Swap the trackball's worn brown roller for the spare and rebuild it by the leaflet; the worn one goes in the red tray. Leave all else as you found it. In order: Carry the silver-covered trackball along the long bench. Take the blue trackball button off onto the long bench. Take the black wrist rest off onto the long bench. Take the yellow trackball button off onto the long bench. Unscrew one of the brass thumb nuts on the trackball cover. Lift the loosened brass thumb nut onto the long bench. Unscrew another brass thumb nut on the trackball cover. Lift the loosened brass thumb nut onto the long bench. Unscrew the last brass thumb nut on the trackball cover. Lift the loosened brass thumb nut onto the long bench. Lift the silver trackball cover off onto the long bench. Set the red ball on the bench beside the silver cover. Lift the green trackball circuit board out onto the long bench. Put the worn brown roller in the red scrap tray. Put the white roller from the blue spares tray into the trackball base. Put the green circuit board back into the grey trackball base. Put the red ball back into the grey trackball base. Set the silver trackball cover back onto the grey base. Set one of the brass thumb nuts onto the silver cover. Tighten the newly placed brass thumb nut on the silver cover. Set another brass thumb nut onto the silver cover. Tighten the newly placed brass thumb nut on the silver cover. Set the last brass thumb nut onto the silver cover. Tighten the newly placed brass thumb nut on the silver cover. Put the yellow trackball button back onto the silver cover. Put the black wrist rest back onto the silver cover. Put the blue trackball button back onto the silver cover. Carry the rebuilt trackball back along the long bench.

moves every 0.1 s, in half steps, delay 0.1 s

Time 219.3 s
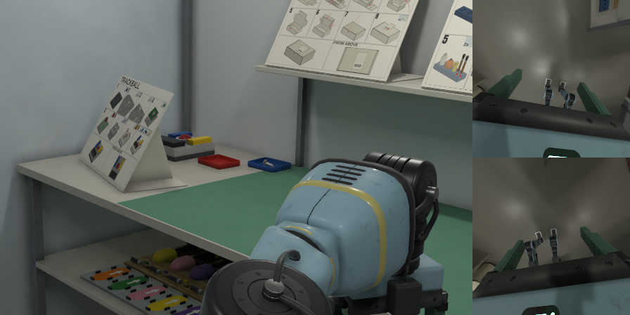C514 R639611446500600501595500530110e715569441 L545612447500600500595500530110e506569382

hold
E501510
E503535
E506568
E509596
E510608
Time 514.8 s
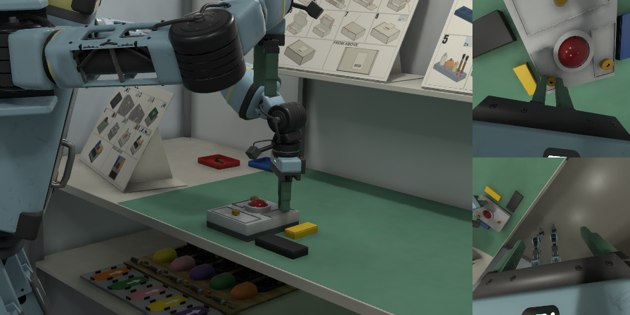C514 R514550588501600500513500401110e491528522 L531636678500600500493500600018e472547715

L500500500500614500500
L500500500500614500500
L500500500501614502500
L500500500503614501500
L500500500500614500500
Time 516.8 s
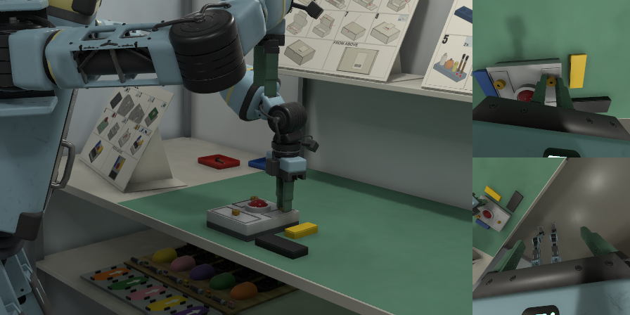C514 R514551588501600500513500401110e491528522 L531636678500600500533500406019e471549716

L500498500500604500500
L501498502503566501500
L500498500502526499500
hold
hold
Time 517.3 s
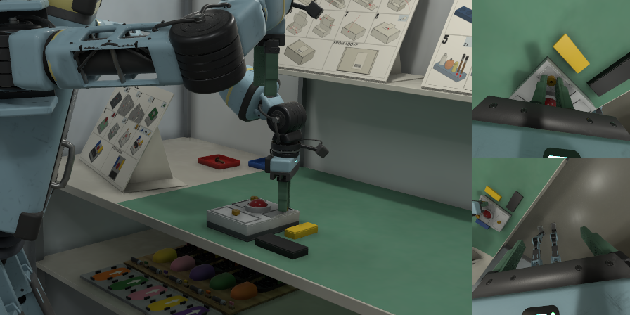C514 R515551588501600500513500401110e491528522 L531636678500600500473500404018e471549716

hold
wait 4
L500498500500500500510
hold
hold
hold
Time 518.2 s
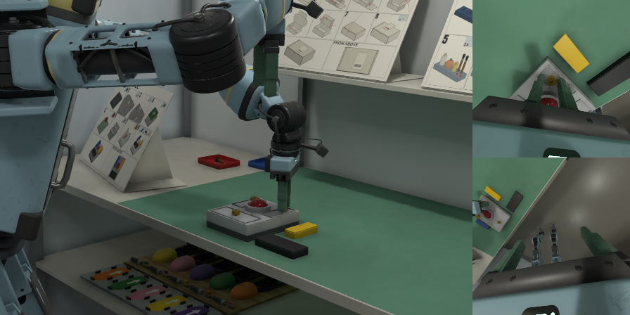C514 R514550588501600500513500401110e491528522 L531635678500600500473500404028e471549716

L500490500
L500472500e502478504
L500454500500496500500e502468508
L500446500500490500500
L503456497499470503540
L509476491500440500540
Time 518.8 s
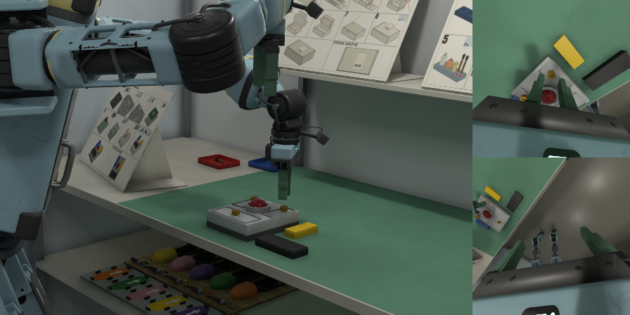C514 R514551588501600500513500401110e491528522 L531627678500600500476500403028e471543718

L511496486500416500540
L513504485500402500540
L515506484500394500535
L514506483499392498500e511500477
L513506485499392498500e510498478
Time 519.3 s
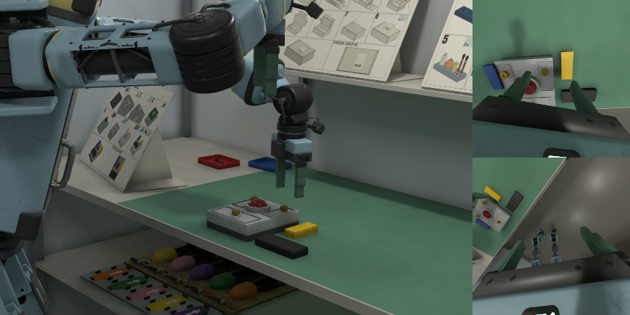C514 R514551588501600500513500401110e491528522 L534625675500600500552500414085e473543714

L513506485499392498500e510502478
L515506484499392498500e509504476
L512508483500392500500
L513508485500394500500
L513514485499394498500
